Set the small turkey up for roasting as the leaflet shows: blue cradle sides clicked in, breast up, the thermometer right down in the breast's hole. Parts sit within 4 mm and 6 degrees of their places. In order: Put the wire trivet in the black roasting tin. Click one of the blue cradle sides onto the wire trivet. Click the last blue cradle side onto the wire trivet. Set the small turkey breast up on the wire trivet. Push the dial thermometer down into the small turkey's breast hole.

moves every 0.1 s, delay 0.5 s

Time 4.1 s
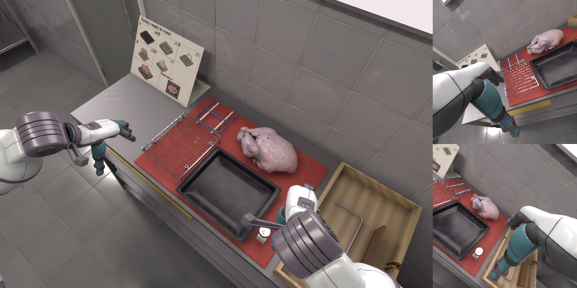C556 R546662303500600500548499588119t521486652i530630654m506630655e601653198 L423671358500600501452501412119t522514652i530370654m506370654e315679313

hold
R500497500e501506504 L500497500
R500491500e500510512 L500491499e506502505
R500483499e499510516 L500483499e511502508
R499477500e497505518 L500477500e512496508
R499472500e496499518 L500471500501500500500e513490508
R499473499500500499500e495495515 L500472500e511488506
R500474499e495492512 L499474500e509486505
R500480500e496492508 L500481499e507487503
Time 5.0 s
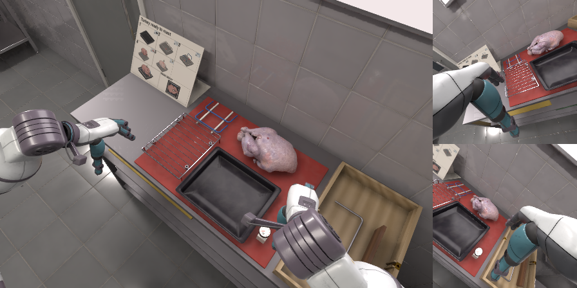C556 R546658303500600501547499588119t521486652i530630654m506630655e601656202 L423667357501600501452501412119t522514652i530370654m506370654e318679315

R500482501e496492507 L500482500e506487502
R500480501e495491507 L501480500e506485502
R500480500e495492508 L501479500e507485502
R500483500e495495508 L500483500e506487501
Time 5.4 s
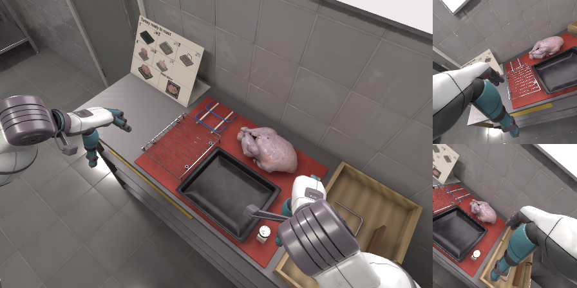C556 R546646303501600501548498588119t521486652i530630654m506630655e599654208 L423655358501600502452502412119t522514652i530370654m506370654e322674317

R500488501e494499508 L500488501e504490499
R500497502499500500500e495506509 L501497501499500501500e503497499
Re497507506 L501501501e504501501
hold
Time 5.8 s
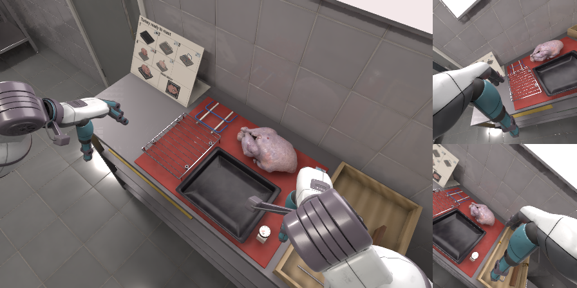C556 R546638303501600501548499588119t521486652i530630654m506630655e597650211 L423647357501600502452502412119t522514652i530370654m506370654e325668318

R500499500500500500500
hold
hold
R500499500 B506499496
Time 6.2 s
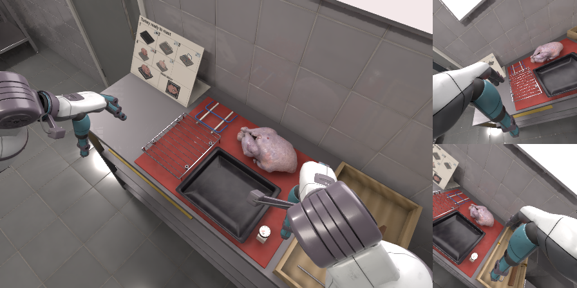C556 R546635303501600500548499588119t521486652i530630654m506630655e595652214 L423645358500600500452500412119t522514652i530370654m506370654e326666318

B519497488
L502501503 B534493478
B547490470
B556489466
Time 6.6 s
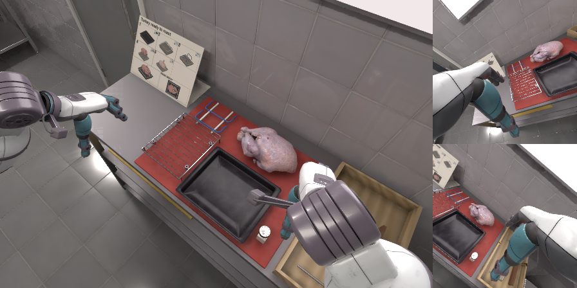C556 R546635303500600500548499588119t521486652i530630654m506630655e595652214 L423645358500600501452501412119t522514652i530370654m506370654e326667318

B558488464
B554489466
B546491471
B534493478
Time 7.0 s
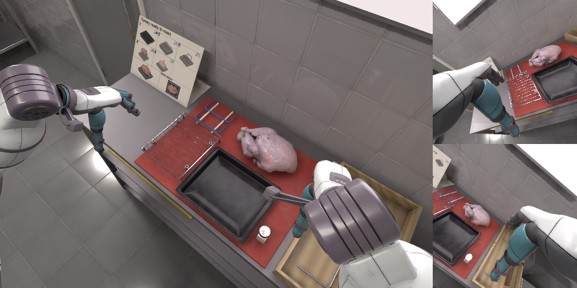C556 R560634306501600501553499585119t521486652i530630654m506630655e605652215 L440644367501600501447501415119t522514652i530370654m506370654e342667333

B518496488
hold
hold
hold
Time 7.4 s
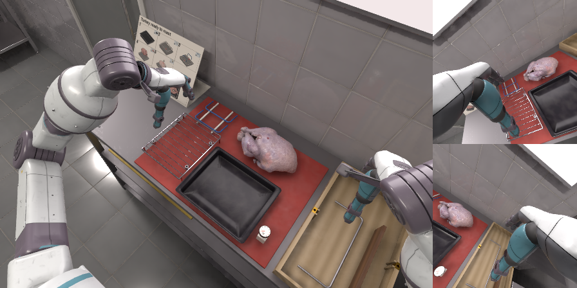C556 R590636311500600500561500579119t521486652i530630654m506630655e623652215 L477645384500600500439500421119t522514652i530370654m506370654e374667359

hold
hold
hold
hold
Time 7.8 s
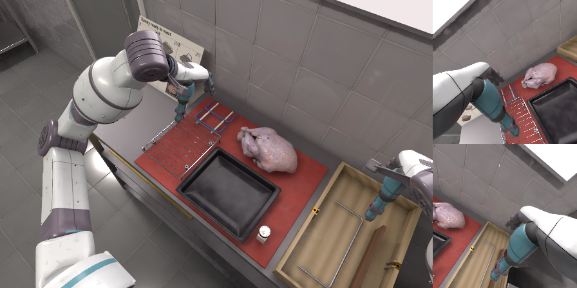C556 R595635311500600500562500578119t521486652i530630654m506630655e627652214 L483645386500600501437500422119t522514652i530370654m506370654e381666364

hold
hold
hold
R500504503500497500500t500502501i500499501m500498500e501500496 L499506503t500499500i500501500m500502500e492499497
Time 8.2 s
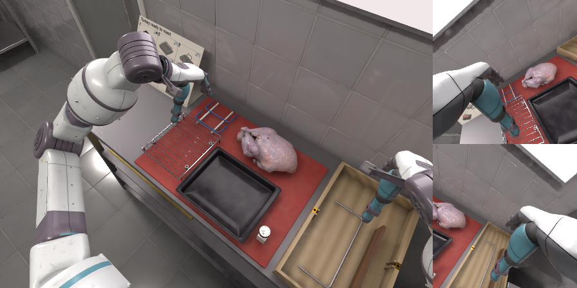C556 R595635311500600500562500578119t521486652i530630654m506630655e627652214 L483645386500600501437500422119t522514652i530370654m506370654e380667363

R499509506500493500500t500505501i500495501m500495500e502499491 L497513506t500495501i500505501m500505500e484498493
R496516509500488500500t500508501i500492501m500492500e503498484 L493524509t500492501i500508501m500508500e475502488
R493522512500482500500t500509501i500491500m500490500e504498479 L489534513t500490501i500509501m500510500
R492530516500477501500t500510500i500495498m500489500e503509484 L486545517t500490500i500510500m500511500
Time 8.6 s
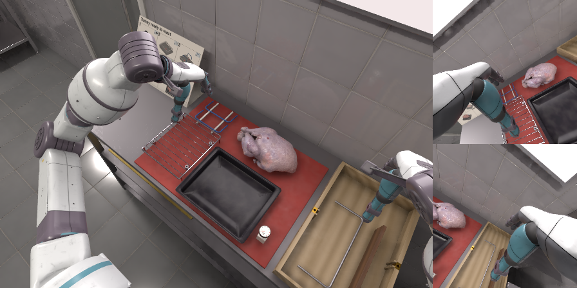C556 R594635310501600500562499578119t521486652i530630654m506630655e627652214 L483644385500600501437501422119t522514652i530370654m506370654e381666363

R492534519501474501500t500510500i500497498m500489500e501522493 L484550519t500490500i500510500m500511500
R492537521501472501500t500511500i500496499m500489500e500529498 L484553521t499490500i500510500m500511500
R491536521501472501500t500505500i500495500m500495500e498530503 L485552521i500502500m500502500
R491536520500472501500t500504500m500496500e496534509 L485551519t501480500i500511500m500506500
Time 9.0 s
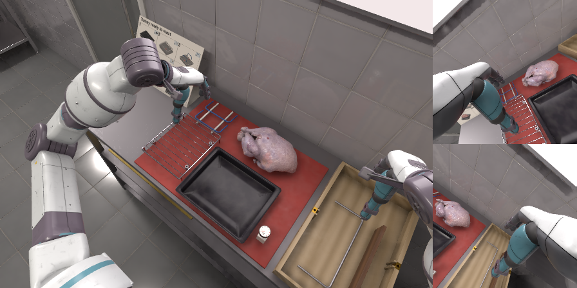C556 R593641314501600500548500588105t522495653i530619657m506622654e628651209 L480654389500600501437500422106t522505653i530379655m506378654e371667359

R491537519500473501500i500495500e494534513 L486550518500501500500t500498500i500501500m500502500
R492539519500475501500t500502500i500498500e494530511 L487548516t500495500i500503500m500504500
R492541519500478501500t500513500i500492500m500495500e494526510 L489545514500500499500t500507500i500497500m500501500
R492544518500482501500t500501500i500498500m500499500e494525509 L490543512m499500500
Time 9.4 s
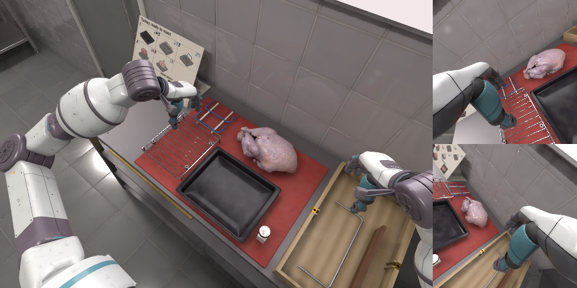C556 R589656323501600500510500599084t522507653i530613655m506609654e628661208 L474676398500600500437500422083t521493653i530390655m506390654e356667349

R492544517500485501500t500498500m500501500 L491541511m500499500
R493540515501487500500 L492537510t500502500
R494536513501489500500m500501500 L494532509
R495526509500493500500 L496523506
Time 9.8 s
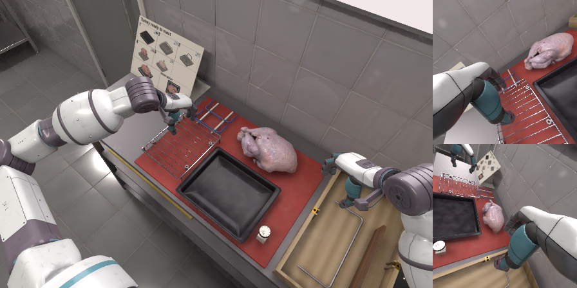C556 R585672331501600500474500596076t522511653i530608655m506607654e626673213 L469696405499600500436499423073t521487653i530394655m506393654e347663342

R498516505500496500500 L497514503
R499507502 L498506501
hold
hold
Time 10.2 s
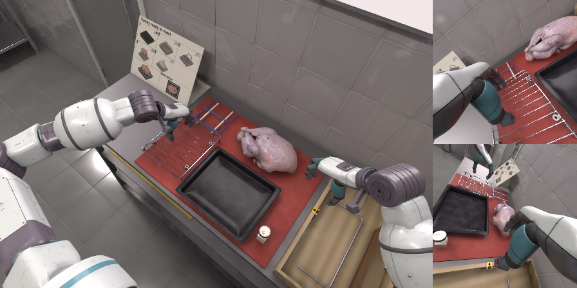C556 R582689338500600500455500589077t522509653i530607655m506607654e623683217 L465712409500600500437500423077t522491654i530393655m506393654e344662340

hold
hold
L500505500i500499500
L500511500t500496500i500501500m500502500
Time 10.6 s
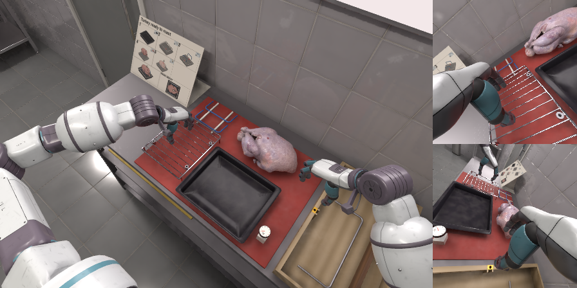C556 R582694339500600500451500587077t521509653i530607655m506607654e622685218 L465716410500600500437500423078t522491654i530393655m506393654e344662339

L500519500500500499500t500500499i500500499m500501500
L501524500t500498500i500501500m500501500
L500524500t500502500
L501519500
L500515500
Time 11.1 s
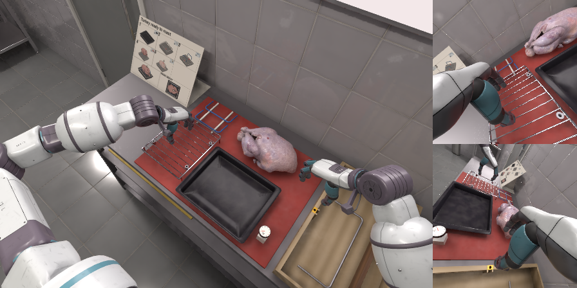C556 R582694339500600500452500587077t521509653i530607655m506607654e622685218 L465717410500600500437500423078t522491654i530392655m506393654e344662339

L500513500
L500510500
L500508500m500499500
L500507500500500500500
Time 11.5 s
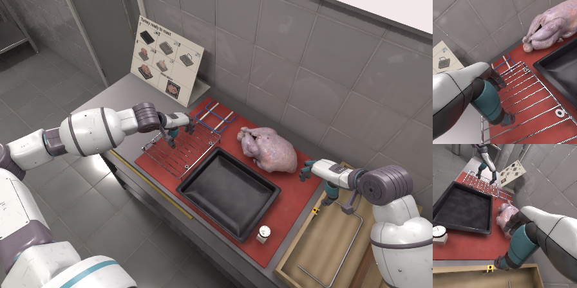C556 R582694339500600500452500587077t521509653i530607655m506607654e622685218 L465726410501600500437500423076t522490653i530393655m506394654e344664339

Lm500499501
Li500504500
Li500507500m500499501
Li500499500m500500501
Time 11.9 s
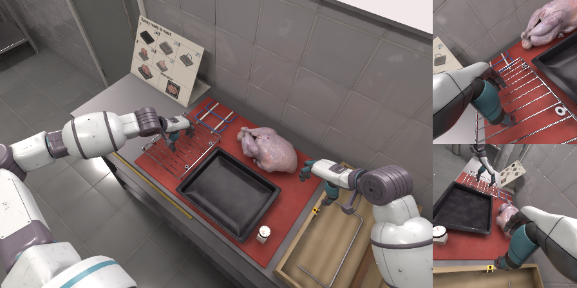C556 R582693339500600500452500587077t521509653i530607655m506607654e622685218 L465730410501600501437502423077t521491653i530393655m506395654e344665339

Lt500488500i500503500m500503500
Lt501477498i500510499m500506499
Lt502469497i500517499m500509499
Lt502471497m500510499
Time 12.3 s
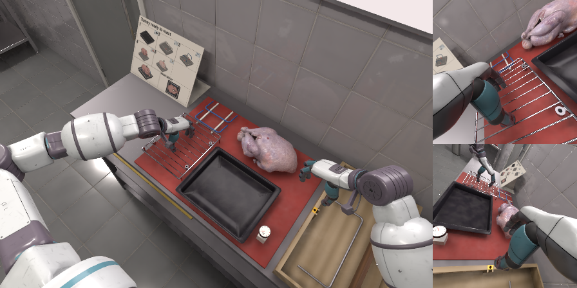C556 R582693339500600500452500587077t521509653i530607655m506607654e622685218 L465730410502600502437503423075t521491653i530395655m506396654e344664339

Lt502470496i500518498m500512499
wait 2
L498503502
L496501504
L496499504
L497495503
L498485501
L500475499499500500500
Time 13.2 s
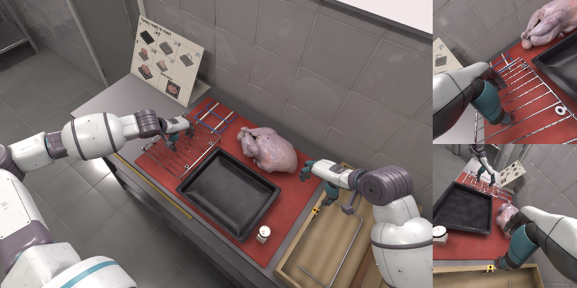C556 R582693339500600500452500587077t521509653i530607655m506607654e622685218 L465730410502600502436503423072t522489653i530397655m506397654e344664339

L504470495499503500500
L509470490500508500500
L517478482500515500500
L524487474500521500500
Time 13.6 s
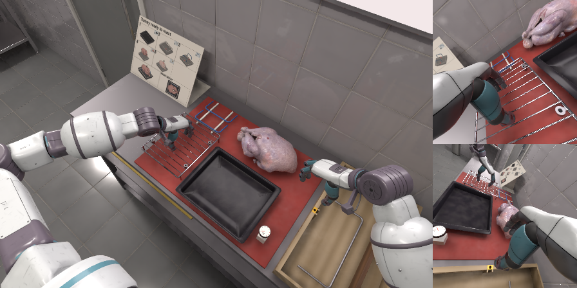C556 R582694339500600500452500587077t521509653i530607655m506607654e622685218 L464728411501600501437502423072t522489653i530397655m506396654e343663339

L529493469500524500500
L531494467500526500500
L531495466500527500500e517519512
L531495466499527500500
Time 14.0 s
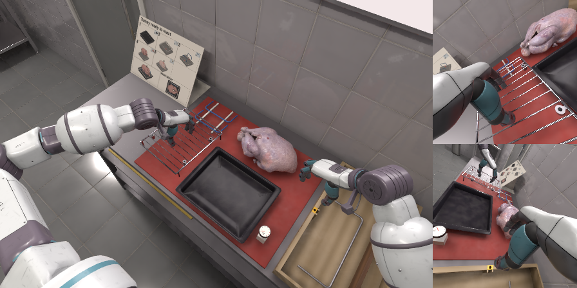C556 R582693339500600500452500587077t521509653i530607655m506607654e622685218 L468717407502600501428502431072t522489653i530397655m506396654e344662339

L531496467499526500500
L531499467499526500500
L531500467500527500500
L530501467500527500500
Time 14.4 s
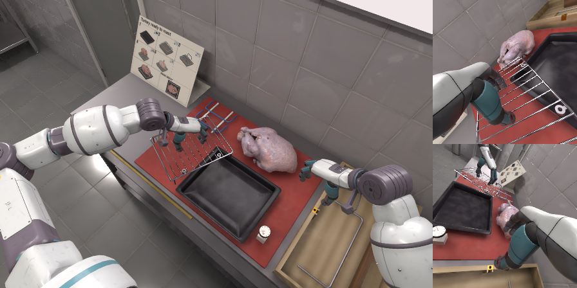C556 R582694339500600500452500587077t521509653i530607655m506607654e622685218 L480715393501600501408502462072t522489653i530397655m506396654e349669343

L530502467499527500500
L530502467499527500500
L530502467499527500500
L529502469500526500500e543521514
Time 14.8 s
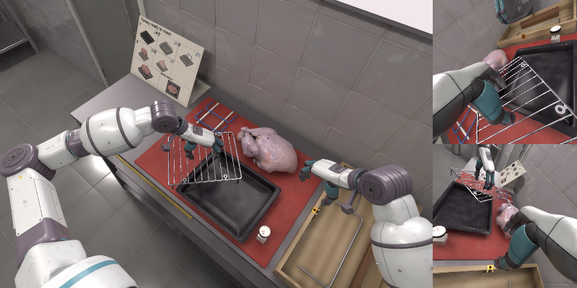C556 R582694339500600500452500587077t521509653i530607655m506607654e622685218 L492714379501600501400501500072t522489653i530397655m506396654e360680349

L526504472500522501500e539516512
L521505477500518501500t500470496m501512498e533513509
L513506486499511500500e521509505
L505506494499505500500
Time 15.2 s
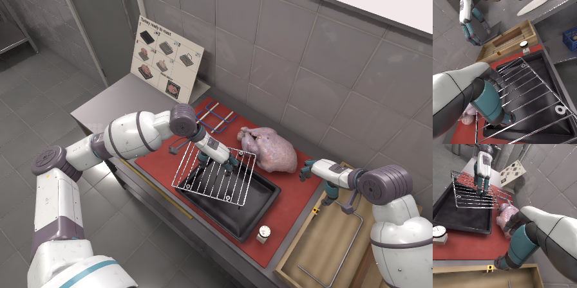C556 R582693339500600500452500587077t521509653i530607655m506607654e622685218 L505715366502600501408501538072t522489653i530397655m506396654e376692355

L501502498
hold
hold
L500499500
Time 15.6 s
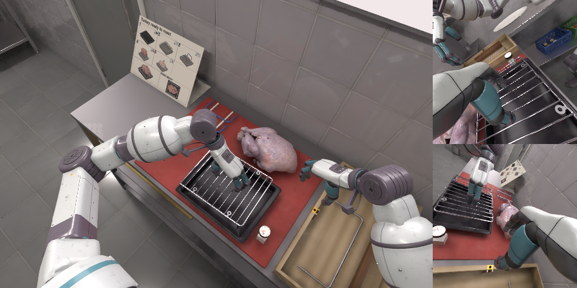C556 R582694339500600500452500587077t521509653i530607655m506607654e622685218 L514718356501600501421501561072t521489653i530397655m506396654e389697359

hold
hold
L500502500
L500505499501500499500
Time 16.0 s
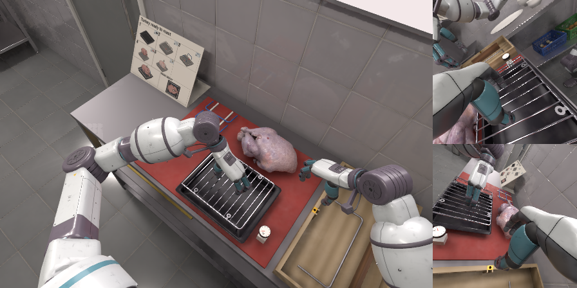C556 R582693339500600500452500587077t521509653i530607655m506607654e622685218 L514718355501600500422501562072t521489653i530397655m506396654e390698359

L500510498501500498500
L500514498501500497500
L499516498
L500515499501500499500
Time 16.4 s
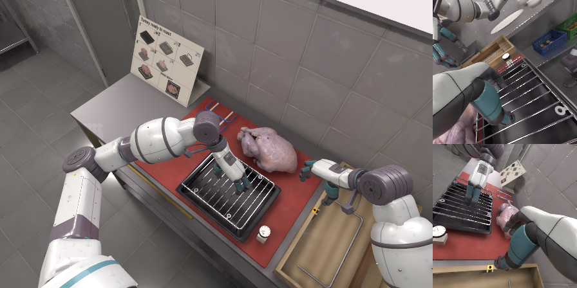C556 R582694339500600500452500587077t521509653i530607655m506607654e622685218 L514719356501600500422501562072t521489653i530397655m506396654e390698359

L500513499t502470496i499517498
L500510499
L500505500
L500504500t501477498i499513499m500509498
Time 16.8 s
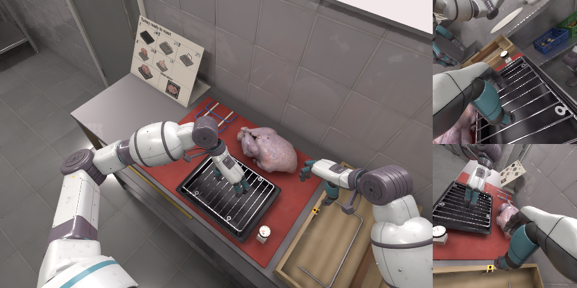C556 R582694339500600500452500587077t521509653i530607655m506607654e622685218 L514725355505600502422503562072t521489653i530397655m506396654e387700357

Lt500492500i500504500m500503500
Lt500501500i501500500m500499500
Li500499500
Li500499500m500499500
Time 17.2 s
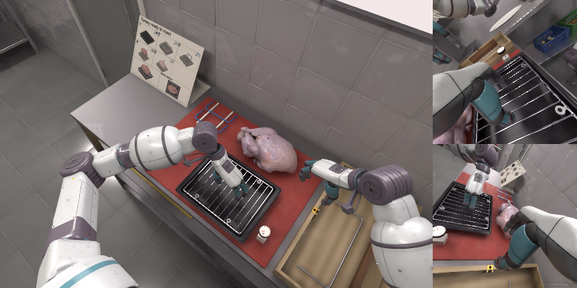C556 R582694339500600500452500587077t521509653i530607655m506607654e622685218 L514729355505600502422502562072t521489653i530397655m506396654e386702356

Lt500501500i500499500m500498500
Li500499500m500497500
L500499500i500499500
L500496500t500501500m500497500
L499491499m500497501
L499487499t500501500m500499500
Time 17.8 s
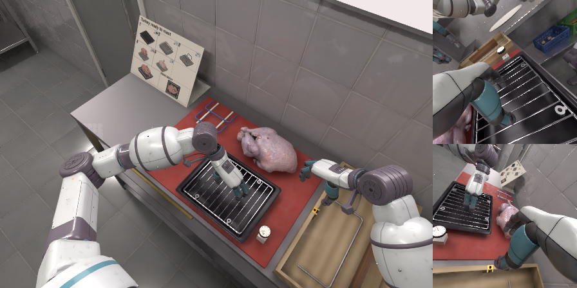C556 R582694339500600500452500587077t521509653i530607655m506607654e622685218 L514729355505600502422503562076t521491653i530394655m506395654e386702356

L499490500m500501500
Lt500499500
hold
hold
L500496501t500499500
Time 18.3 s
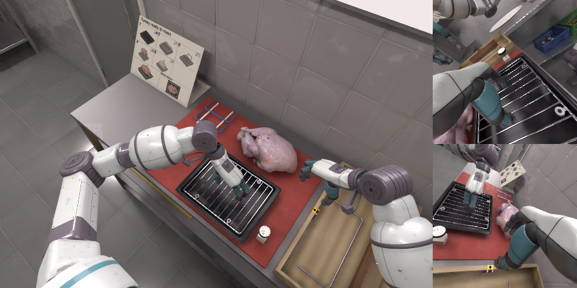C556 R582694339500600500452500587077t521509653i530607655m506607654e622685218 L514726355505600502422502562079t521492653i530394655m506392655e386701356

L499492504500498500500t500498500i500502500m500502500
L497487514499492500500t500495500i500505500m500505500
L493486526499486500500t500492500i500509500m500508500
L489486538499481500500t500490500i500510500m500510500
L487488545499477500500t500489500i500511500m500511500
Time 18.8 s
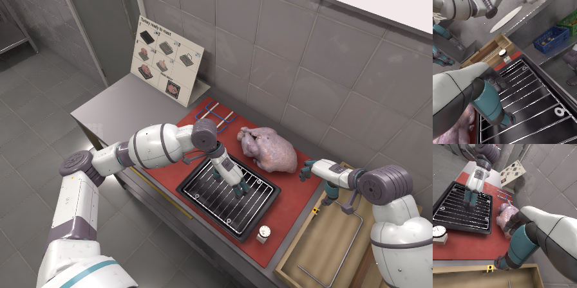C556 R582694339500600500452500587077t521509653i530607655m506607654e622685218 L514725355505600502422502562078t521492653i530394655m506393654e387700356

L486490547500475500500t500490500i500511500m500511500e479484496
L487491548500474500500t500491500i500511500m500511500e481484497
L487494548500474500500t500491500i500511500m500511500
L487499547500474500500t500490500i500511500m500511500
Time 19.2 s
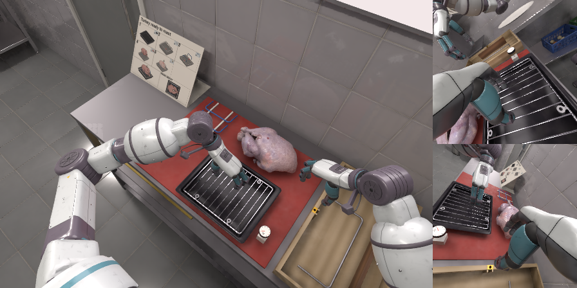C556 R582694339500600500452500587077t521509653i530607655m506607654e622685218 L511719365504600502412503547062t521484653i530402655m506401655e382697356

L487501547500474500500t500490500i500505500m500505500
L487503546500474500500t500490500i500505500m500505500
L487504546500474500500t500495499i500505499m500503499
L487504546500474500500t500501500i500502500m500501500
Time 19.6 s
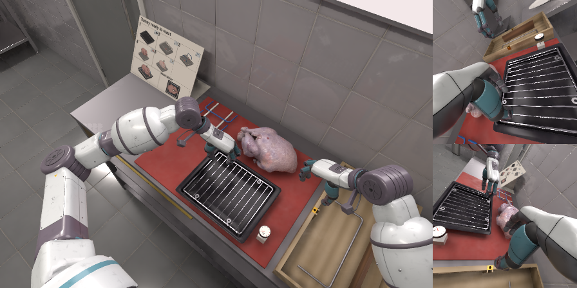C556 R582694339500600500452500587077t521509653i530607655m506607654e622685218 L506715385503600501401503511036t522472653i530416655m506415655e375691355

L487504547501474500500t500499500m500501500
L488505546501475500500t500493499i500504499m500502500
L489507544501476501500t501483495i500511496m500506498
L489510542500477501500t499500500i500499500m499500500
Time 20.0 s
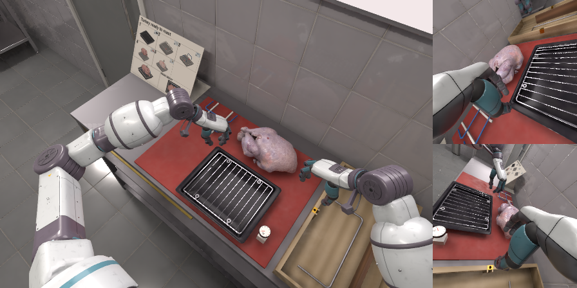C556 R582693339500600500452500587077t521509653i530607655m506607654e622685218 L500716405503600500404503473017t522461653i530424655m506423654e373689355

L490514537501481500500m500499501
L492517531501485500500t499509503m500497501e507504502
L494515522501489501500
L496510514501493501500
